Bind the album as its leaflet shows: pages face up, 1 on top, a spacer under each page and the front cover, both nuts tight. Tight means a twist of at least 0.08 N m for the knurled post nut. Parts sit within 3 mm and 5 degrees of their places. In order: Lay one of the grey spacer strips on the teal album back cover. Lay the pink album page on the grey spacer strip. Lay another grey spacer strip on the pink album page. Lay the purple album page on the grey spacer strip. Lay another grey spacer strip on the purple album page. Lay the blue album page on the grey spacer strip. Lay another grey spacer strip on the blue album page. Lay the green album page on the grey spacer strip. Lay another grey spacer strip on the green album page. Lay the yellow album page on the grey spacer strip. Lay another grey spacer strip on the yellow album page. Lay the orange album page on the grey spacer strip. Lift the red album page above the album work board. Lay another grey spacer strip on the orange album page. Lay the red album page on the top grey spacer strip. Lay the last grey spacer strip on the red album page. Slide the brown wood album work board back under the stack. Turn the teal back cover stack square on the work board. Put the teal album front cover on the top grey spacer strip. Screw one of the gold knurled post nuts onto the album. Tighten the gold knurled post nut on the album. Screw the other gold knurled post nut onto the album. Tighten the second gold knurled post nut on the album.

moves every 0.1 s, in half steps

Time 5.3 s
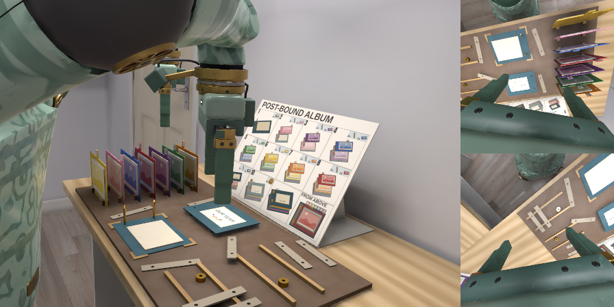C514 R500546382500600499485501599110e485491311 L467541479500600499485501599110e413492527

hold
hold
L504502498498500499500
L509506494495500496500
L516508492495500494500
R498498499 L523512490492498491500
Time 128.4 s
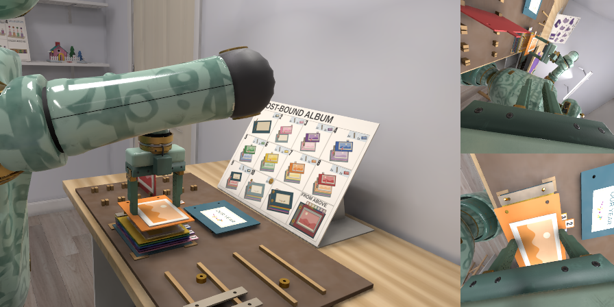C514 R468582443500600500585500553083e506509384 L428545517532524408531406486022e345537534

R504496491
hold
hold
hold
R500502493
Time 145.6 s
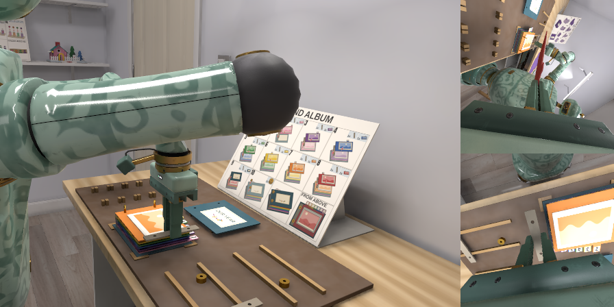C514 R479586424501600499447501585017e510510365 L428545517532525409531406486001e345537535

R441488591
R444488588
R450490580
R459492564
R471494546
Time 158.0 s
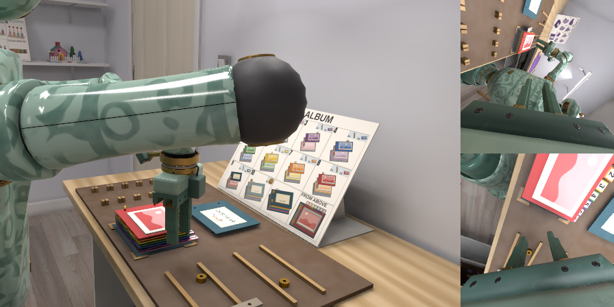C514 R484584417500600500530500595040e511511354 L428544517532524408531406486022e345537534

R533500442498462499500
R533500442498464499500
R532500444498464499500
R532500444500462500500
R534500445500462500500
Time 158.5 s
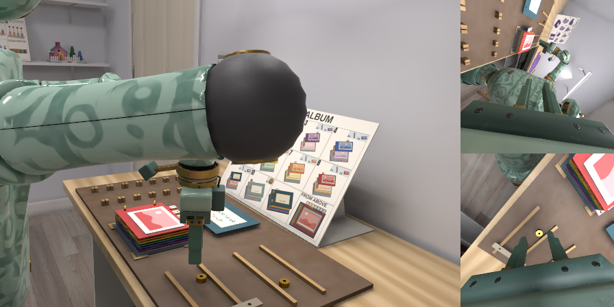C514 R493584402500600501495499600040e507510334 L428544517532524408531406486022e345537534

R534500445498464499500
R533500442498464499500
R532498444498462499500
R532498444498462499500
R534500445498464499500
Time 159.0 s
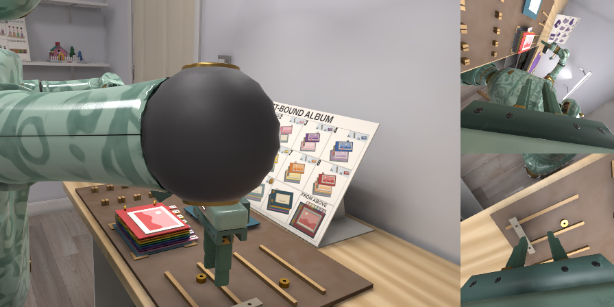C514 R502585387500600501461499592040e499513317 L428544517532524408531406486022e345537534

R530500450498468499500
R524500458498474499500
R515498476498484499500
hold
hold
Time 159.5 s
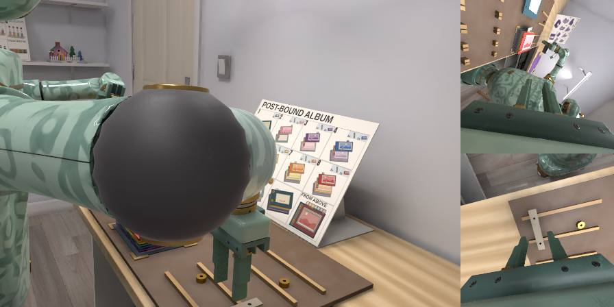C514 R506585380500600500446500584040e494515309 L428544517532524408531406486022e345537534

R500500500
hold
hold
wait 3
R503518502500500500484 L514510491509508494491
R506536502 L528522483518518489500
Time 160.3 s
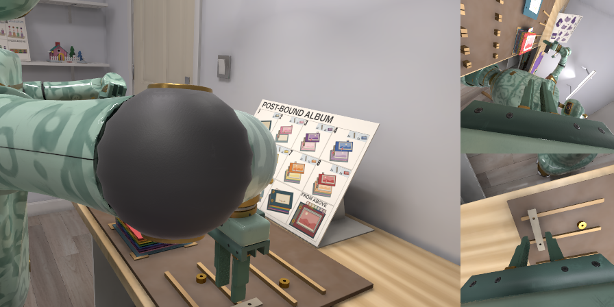C514 R506587380500600500447500585024e495516310 L429546515529527408528406481013e347538535

R506542502 L536528479524522485500
R504536501 L537526478525524484500
R500528500 L537526478525524484500
R500522500 L537528480524522485500
R500512500 L537528480524522485500
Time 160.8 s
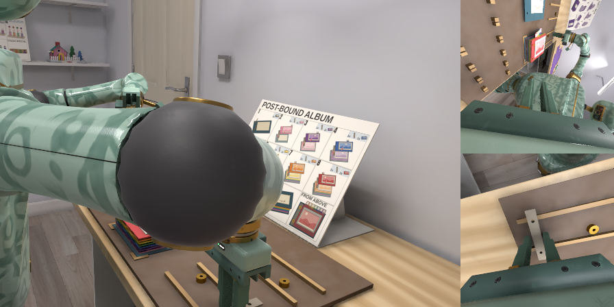C514 R507595381500600500447500585024e497518312 L439553510516543411509410458013e363544537

R498502499500500500476 L536528479526524485500
L536528479526524485500
L537528480525522484500
L539526482525522484500
R500496500 L539526482525524484500
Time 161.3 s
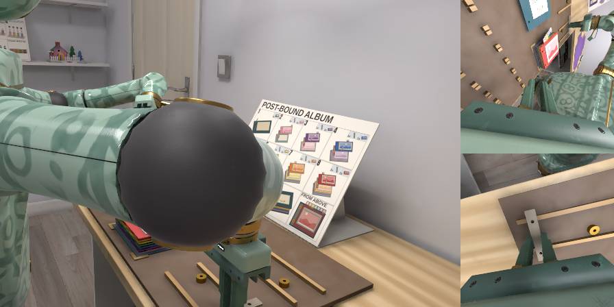C514 R507596381500600500447500585017e497518312 L450562505504563422483424438013e377545537

R498474503 L539528482524522485500
R490452513 L538528483524522485500
R475440536 L538526483525524484500
R459440562 L539526484525524484500
R449448577 L542528484525522484500
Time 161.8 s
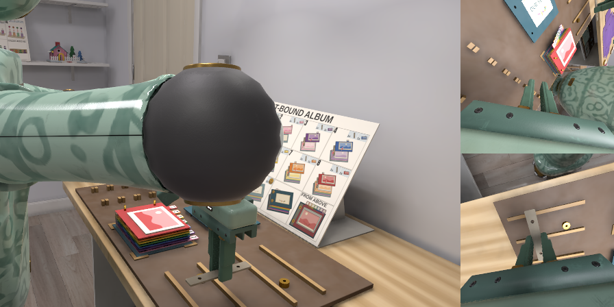C514 R501583390501600499447501585017e499513318 L461569500498578438458443429013e390543535

R446460582 L542526484525522484500
R443476585 L540524483525522484500
R441488591 L540524483525524484500
R440496593 L540526483525524484500
R440500593 L542526484525522484500
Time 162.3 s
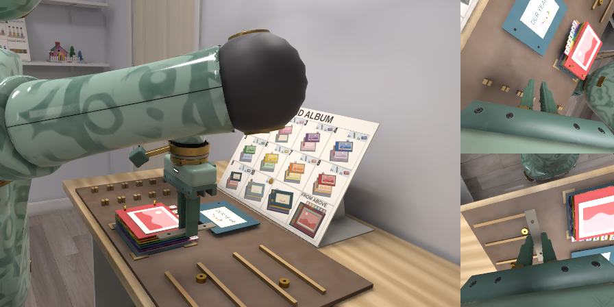C514 R488578412501600499447501585017e508506345 L471576496498590456438464430013e402541531

R440500590 L542524484525522484500
R441500591 L543524482525522484500
R441502591 L543524482525522484500
R441506591 L542524484524524485500
R443512590 L539520484522522484500
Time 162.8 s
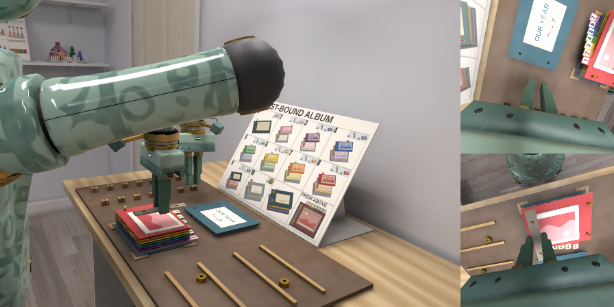C514 R470579438500600499447501585017e508506376 L484584491505598479419492442013e412540526

R447518583 L532518487520518487500
R457516568 L519510492512510491500
R470512547
R484508525
L498498499500500500500
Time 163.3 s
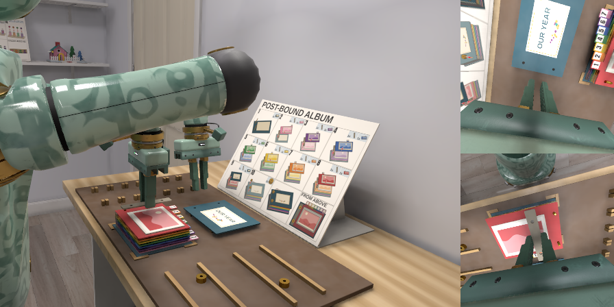C514 R462583451500600500447500585017e502509393 L488586490509598485415500447013e415540523

hold
hold
R487502518
R477506538
R472506544503500500500
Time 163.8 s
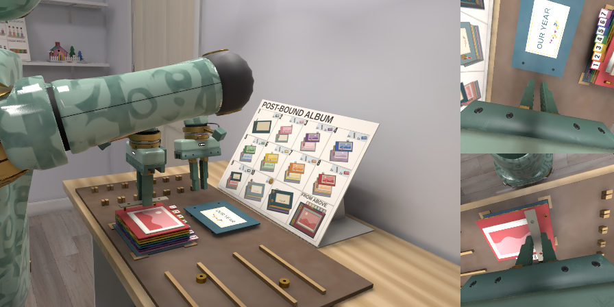C514 R459583456500600500447500585017e500510397 L488586490509598485415500447013e415539523

R477506538
R487508520
R495510506
R497510500
R498510499
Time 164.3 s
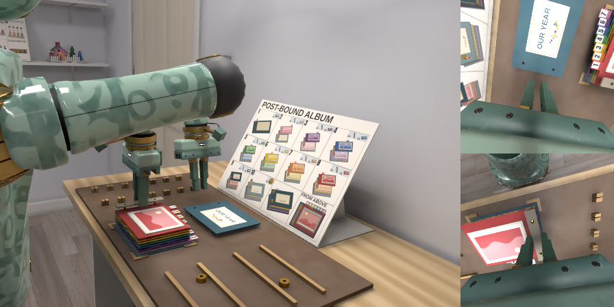C514 R456586460500600501447499585017e497512402 L488586490509598485415500447013e415539523

hold
hold
hold
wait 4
R498506499
R498512499
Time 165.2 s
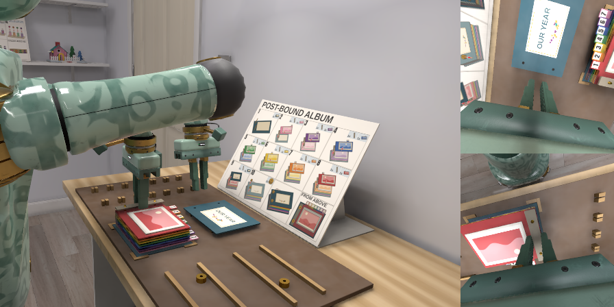C514 R456588460500600501447499585017e497513402 L488586490509598485415500447013e415539523

R498510499
R498504499500500500510
R498502499500500500504
R500500500
R507482498500506500500
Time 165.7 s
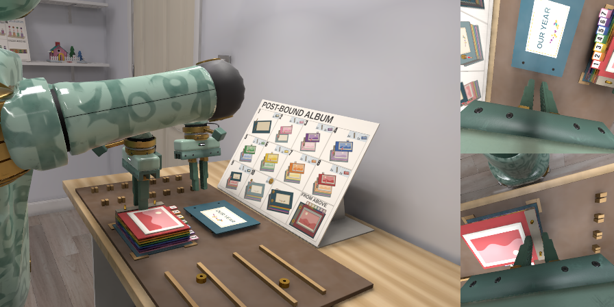C514 R456588460500600501447499585021e497513403 L488586490509598485415500447013e415540523

R514462495502512501500
R529460492500522503500
R544470488500532503493
R554480485499538504500
R553486482499540504500
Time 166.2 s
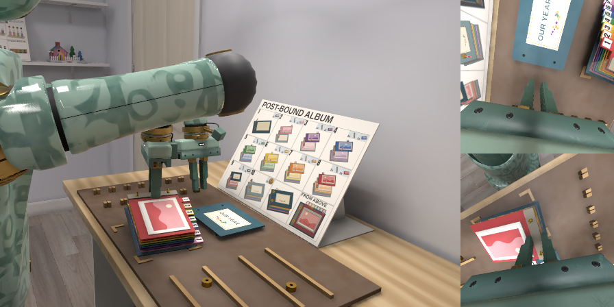C514 R464580459497600502466497594018e501510395 L488586490509598485415500447013e415540523

R550490483499540504500
R550492483499542504495
R550496483499540504500
R552498481498540506500
R550500480498540506500
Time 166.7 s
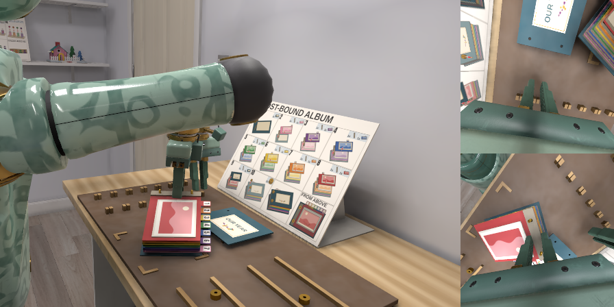C514 R479578456494600506504495600018e506511386 L488586490509598485415500447013e415540523

R549502482498542506500
R549502482498540506500
R550500483498540506500
R549500482498540506500
R549502484499540504500
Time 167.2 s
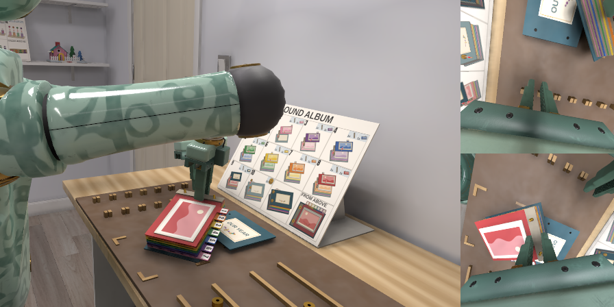C514 R492578453491599509540495592017e509514377 L488586490509598485415500447013e415540523

R549506482496538505500
R549508482496536505500
R549512482499536504500
R551512486500536503500
R550514487500536503500
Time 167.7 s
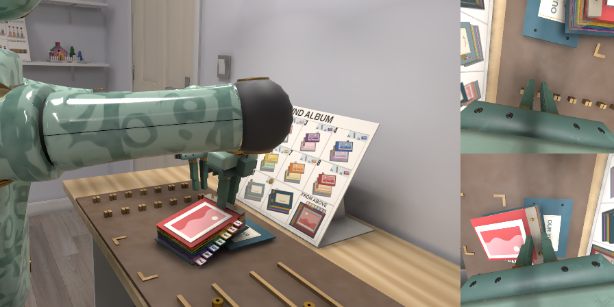C514 R505581449490599511570499572017e511517371 L488586490509598485415500447013e415540523

R550518487500536503500
R546520489500534503500
R538520489500528503500
R523512492502516501500
hold
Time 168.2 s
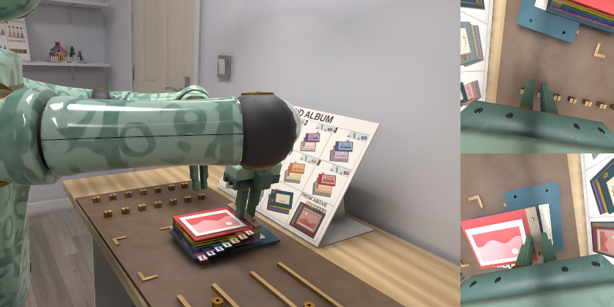C514 R515585447491599514585500553017e511521367 L488586490509598485415500447013e415539523

R500502500
R500502500500500500500
hold
R501502496 L502498497
R508502479502502501500 L514498481502502501500
